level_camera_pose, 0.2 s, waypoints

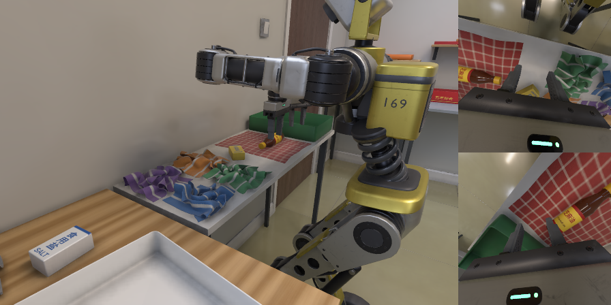R 298 310 1193, 2 100 5, -92 4 -40, 46. L 166 291 960, 0 100 0, -58 0 -82, 52. Base. Camera 413, 0 35 94, 100 -1 0
R575577548502600505408504460046 L542573490500600500442500418052 B500500500

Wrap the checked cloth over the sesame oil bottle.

R578580548501600503415503448046 L546577494500600500442500418049
